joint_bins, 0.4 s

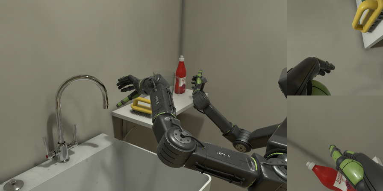R joints 52 13 -22 93 125 78 -40, 648 -321 1078, 96 -22 18, -23 -97 4, 0, tips 64 96 80, 23 81 105, 5 84 111, -13 79 106, -32 69 91. L joints 115 40 -90 85 60 -50 -8, 672 193 1114, 76 36 -55, -56 79 -24, 96, tips 15 12 123, 21 -106 124, 4 -106 125, -13 -107 122, -28 -104 102. Torso joints 246. Camera -94 1032 1520, 58 -75 -33, -79 -61 0

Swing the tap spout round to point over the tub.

129 127 128 123 127 126 131 0 128 128 128 128 128 128 128 128 128 128 128 128 128 128 128 127 128 128 127 128 129 127 241 128 121 129 128 135 129 128 135 128 128 136 128 128 134 131 128
